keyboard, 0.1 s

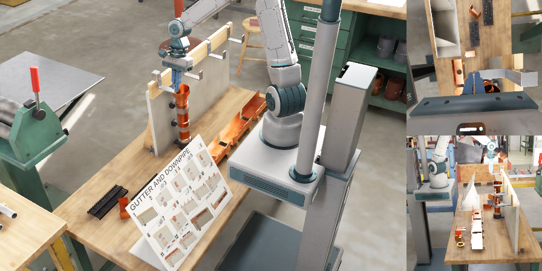R -137 822 1302, -13 97 -21, -85 0 53, 4. Base. Camera 1211, -2 64 77, 100 4 0

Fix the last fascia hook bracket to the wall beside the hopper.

> a1 f2 w1 i1 x4
